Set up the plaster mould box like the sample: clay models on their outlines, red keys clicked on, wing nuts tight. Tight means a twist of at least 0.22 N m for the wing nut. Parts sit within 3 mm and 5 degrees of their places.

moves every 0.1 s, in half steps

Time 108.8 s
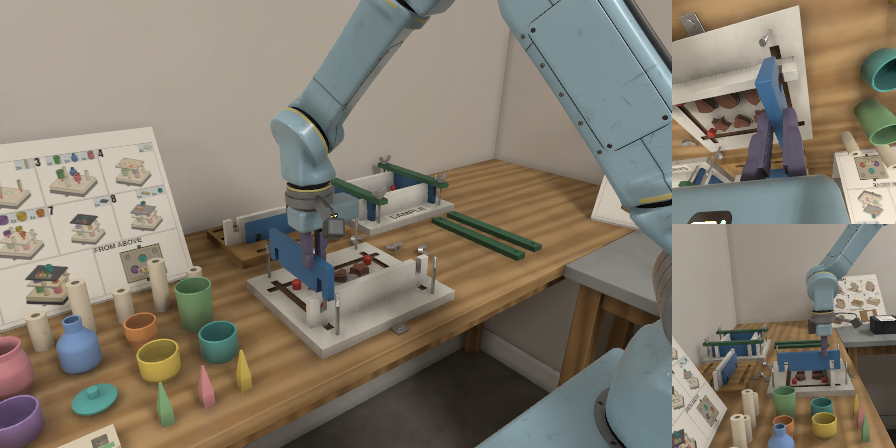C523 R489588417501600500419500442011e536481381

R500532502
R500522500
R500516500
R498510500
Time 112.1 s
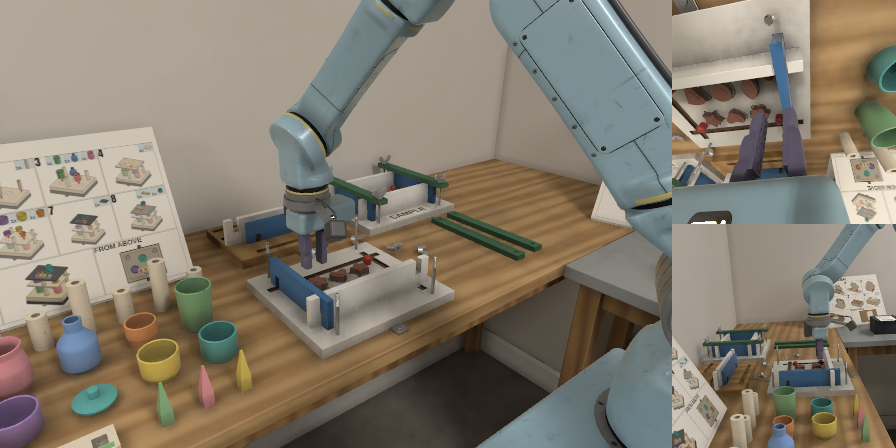C523 R488588423501600501426502433018e535482383

R491498606503446494500
R490502608505444497500
R490504608507442497500
R490506612507442497500
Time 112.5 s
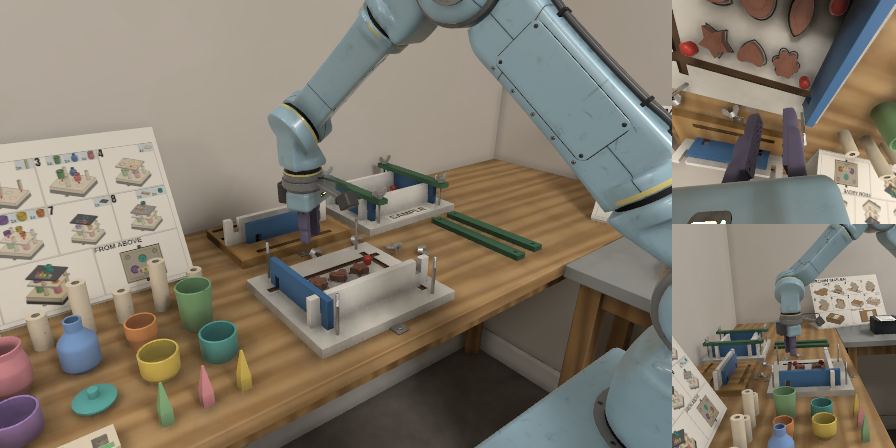C523 R486589447503600505462506408023e534490398

R490506610506442499500
R488506608508442501500
R488506610508442501500
R488504610508442501500
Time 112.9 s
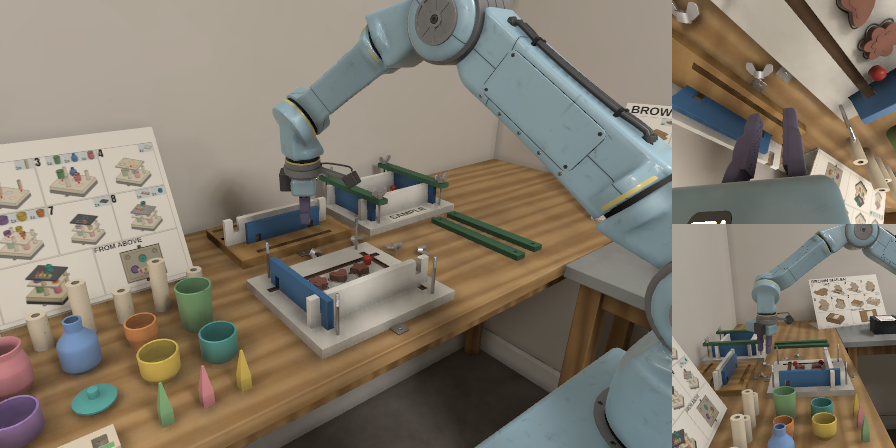C523 R483590471500599511505511401023e535501412

R488504612508442501500
R488506608508444503500
R488506599506448503500
R488504587506454503500
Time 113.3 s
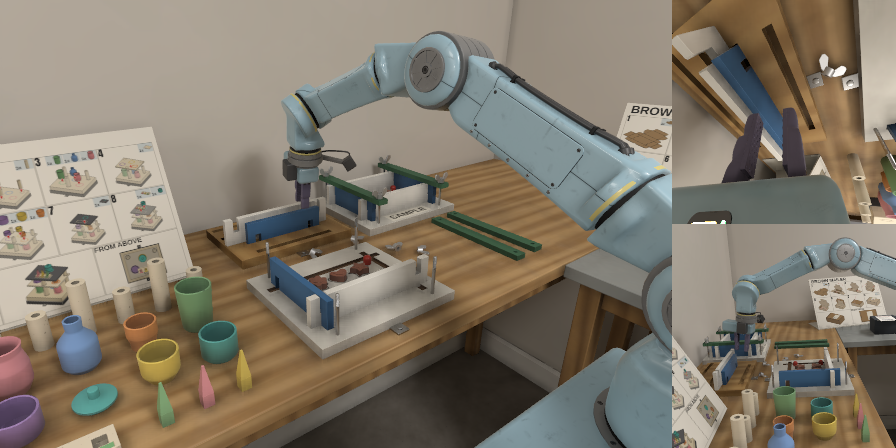C523 R481591494494599514544515411023e537518426

R489508569506462503500
R495518548504474503500
R497518526502486502500
hold
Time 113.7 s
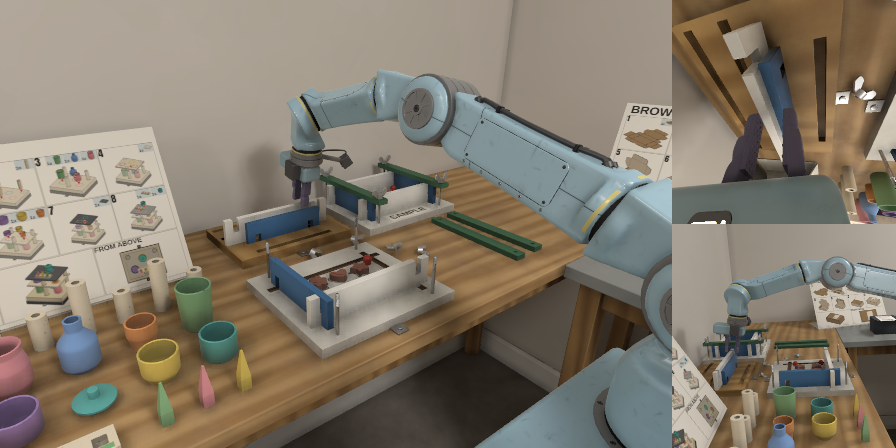C523 R480594503490599514558517420023e536532432

R500502502
hold
hold
R500512502
R499522504
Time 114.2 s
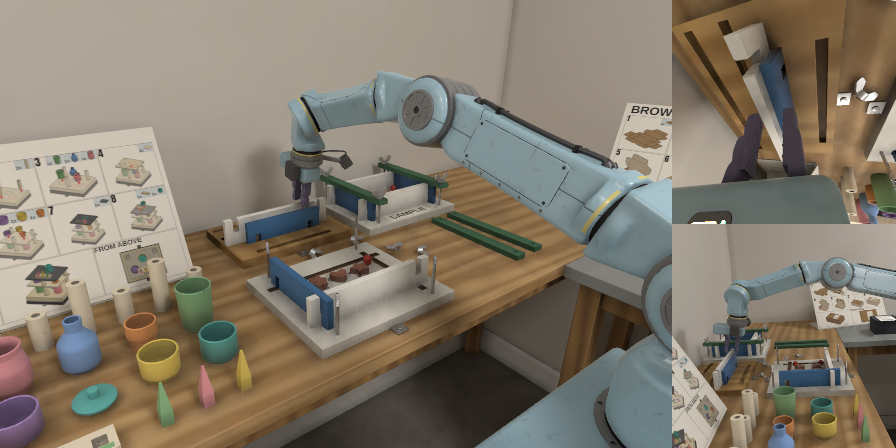C523 R480595503490598514558518420023e536533433

R499528506
R499528504
R500534502498502498500
R502538500497502495476
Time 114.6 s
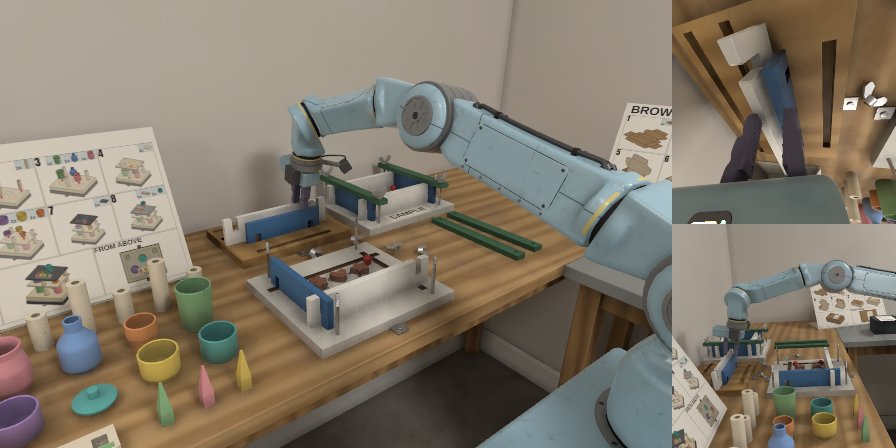C523 R479597504489598516557520420024e536535433

R502540498
hold
hold
R505546495491500494500
